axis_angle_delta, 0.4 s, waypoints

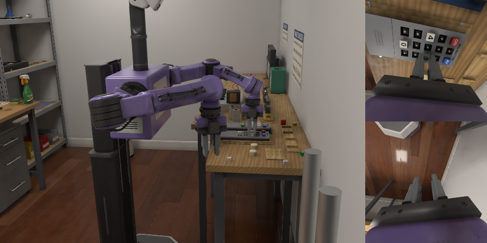R 374 -307 142, 0 0 -100, 92 38 0, 28. L 497 197 53, 0 0 -100, 100 2 0, 15. Base. Camera 524 -1441 589, -20 94 -29, 98 20 -3

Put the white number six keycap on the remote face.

right position: 0.0 0.0 0.0
left position: 0.0 0.0 -0.1; gripper: 3.0
base: 0.0 0.0 0.0
